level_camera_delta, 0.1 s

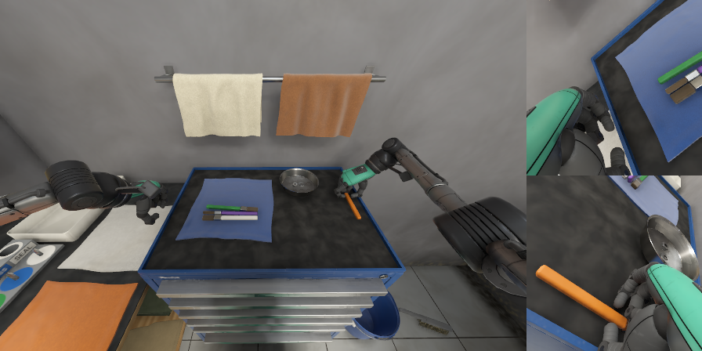R 314 469 471, 1 100 1, -100 1 0, 11, tips 17 28 107, 18 64 108, 6 44 74, -10 41 66, -22 39 59. L -285 378 320, 0 100 1, -1 1 -100, 11, tips 17 -28 107, 18 -66 108, 6 -44 74, -10 -40 66, -22 -39 59. Base. Head 0 36. Camera 578, 0 61 79, 100 0 0

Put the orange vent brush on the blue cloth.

R500501500500500500495t500503500i501495500m500500500r500500499l501500500 L500500500t500500501i500499500m500500500r500500500l500500500 B500500500 E499500
